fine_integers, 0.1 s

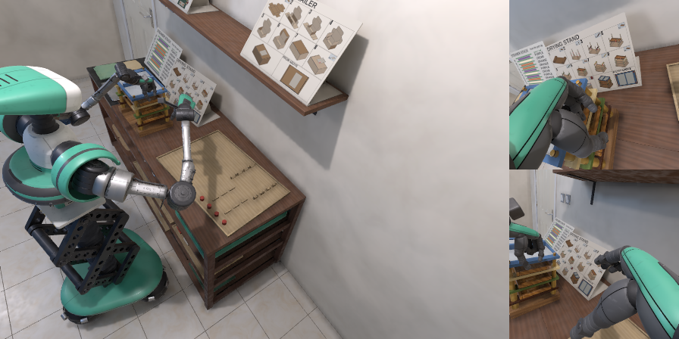R 530 -55 393, 10 64 -77, 84 36 41, 96, tips 15 -12 123, 21 106 124, 4 106 125, -13 107 122, -28 104 102. L 571 197 310, 13 -11 -99, -94 -32 -8, 21, tips 15 -22 124, 15 -72 125, 6 -43 75, -10 -40 66, -21 -39 60. Base. Camera -178 -955 1191, 59 36 -72, 62 -78 12
53046,-5494,39261,-13643,-23828,-9386,9600,1498,-1210,12304,2109,10571,12422,397,10637,12531,-1253,10674,12161,-2814,10439,10221,57066,19726,31008,25302,-18190,2584,2068,1467,-2197,12395,1477,-7196,12533,643,-4334,7475,-990,-3996,6565,-2147,-3887,5953,0,0,0

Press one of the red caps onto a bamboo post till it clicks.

53050,-5497,39260,-13645,-23822,-9383,9600,1492,-1200,12307,2113,10562,12425,393,10631,12533,-1256,10666,12164,-2816,10434,10224,55882,16009,30073,23660,-20213,2155,2135,1442,-2166,12399,1451,-7207,12533,636,-4353,7419,-992,-3999,6542,-2105,-3904,5980,-4,17,7
